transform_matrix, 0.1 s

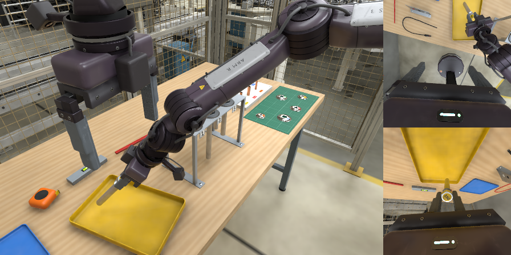R 708 -2 160, 60 21 -77, -33 94 0, 26. L 531 117 457, 0 0 -100, 0 -100 0, 110. Camera 311 315 663, 41 -71 -58, -87 -49 -2
right matrix: -0.725 -0.329 0.605 0.708 -0.250 0.944 0.213 -0.002 -0.641 0.003 -0.767 0.160; gripper: 0.026
left matrix: 1.000 -0.001 0.000 0.531 -0.001 -1.000 0.001 0.117 0.000 -0.001 -1.000 0.457; gripper: 0.110

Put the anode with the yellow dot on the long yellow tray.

right matrix: -0.723 -0.327 0.608 0.710 -0.251 0.945 0.210 -0.002 -0.643 -0.001 -0.766 0.154; gripper: 0.001
left matrix: 1.000 -0.001 0.001 0.531 -0.001 -1.000 0.001 0.117 0.001 -0.001 -1.000 0.457
